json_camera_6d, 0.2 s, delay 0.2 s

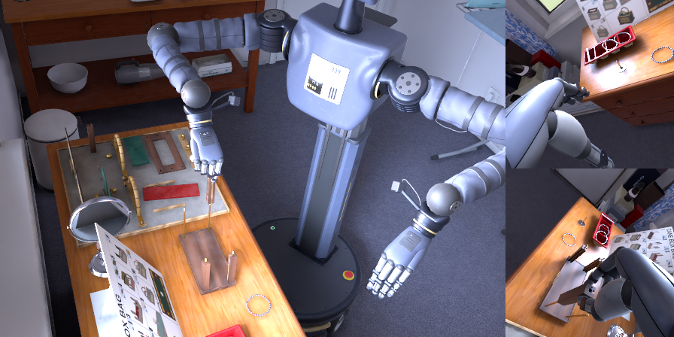R -110 18 1406, -9 74 67, 38 65 -66, 6, tips 15 31 124, 16 60 125, 6 45 63, -10 42 57, -22 41 51. L 318 247 1240, -9 74 66, 73 -40 55, 96, tips 15 12 123, 21 -106 124, 4 -106 125, -13 -107 122, -28 -104 102. Base. Camera 1202, 9 -74 -67
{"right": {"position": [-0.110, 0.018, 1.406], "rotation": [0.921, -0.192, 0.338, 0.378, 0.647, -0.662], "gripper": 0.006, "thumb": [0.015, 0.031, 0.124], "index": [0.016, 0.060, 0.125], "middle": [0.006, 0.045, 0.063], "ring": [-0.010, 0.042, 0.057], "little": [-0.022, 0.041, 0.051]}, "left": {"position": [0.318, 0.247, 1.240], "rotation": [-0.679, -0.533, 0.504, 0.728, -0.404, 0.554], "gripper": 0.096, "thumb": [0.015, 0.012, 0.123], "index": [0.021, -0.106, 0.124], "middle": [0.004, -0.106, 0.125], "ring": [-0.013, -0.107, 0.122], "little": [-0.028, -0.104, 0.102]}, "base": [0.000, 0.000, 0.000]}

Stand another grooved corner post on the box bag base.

{"right": {"position": [-0.110, 0.023, 1.412], "rotation": [0.921, -0.192, 0.339, 0.378, 0.647, -0.662], "gripper": 0.000, "thumb": [0.015, 0.040, 0.122], "index": [0.017, 0.052, 0.123], "middle": [0.006, 0.045, 0.063], "ring": [-0.010, 0.041, 0.057], "little": [-0.021, 0.041, 0.052]}, "left": {"position": [0.318, 0.247, 1.240], "rotation": [-0.679, -0.533, 0.504, 0.728, -0.404, 0.554], "gripper": 0.096, "thumb": [0.015, 0.012, 0.123], "index": [0.021, -0.106, 0.124], "middle": [0.004, -0.106, 0.125], "ring": [-0.013, -0.107, 0.122], "little": [-0.028, -0.104, 0.102]}, "base": [0.000, 0.000, 0.000]}
